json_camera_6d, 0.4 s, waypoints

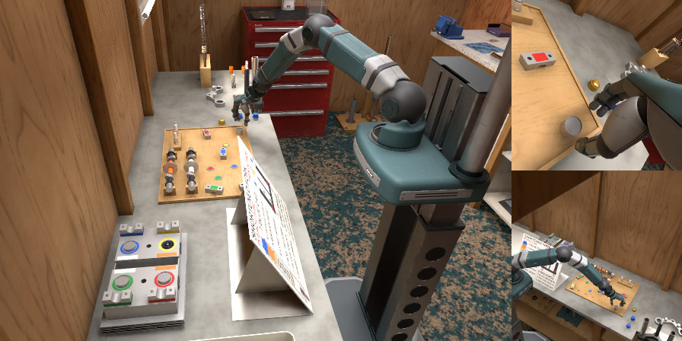R -60 -216 1629, -2 81 58, -61 -47 63, 46, tips 15 16 124, 24 77 126, 7 77 126. Base. Camera 846, 2 -81 -58
{"arm": {"position": [-0.060, -0.216, 1.629], "rotation": [-0.789, 0.344, -0.509, -0.614, -0.469, 0.635], "gripper": 0.046, "thumb": [0.015, 0.016, 0.124], "index": [0.024, 0.077, 0.126], "middle": [0.007, 0.077, 0.126]}, "base": [0.000, 0.000, 0.000]}

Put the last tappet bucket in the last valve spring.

{"arm": {"position": [-0.071, -0.180, 1.648], "rotation": [-0.780, 0.350, -0.519, -0.625, -0.463, 0.628], "gripper": 0.046, "thumb": [0.015, 0.017, 0.124], "index": [0.023, 0.077, 0.126], "middle": [0.007, 0.077, 0.126]}, "base": [0.000, 0.000, 0.001]}
